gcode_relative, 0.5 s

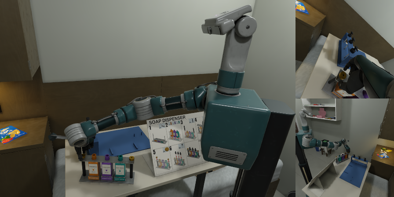R 650 -7 136, 3 -5 -100, 36 -93 6, 21, tips 15 22 124, 15 73 125, 7 43 71, -10 42 61, -22 40 55. Base. Camera 137 634 741, 27 -90 -36, -95 -30 5

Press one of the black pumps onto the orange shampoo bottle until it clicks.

G91 G1 X0.1 Y0.3 Z34.2 A0.0 B0.0 C0.0 S21.0
M100 (middle) -1.0 -0.7 1.9
M100 (ring) 0.1 0.2 1.2
M100 (little) 1.1 0.3 3.3
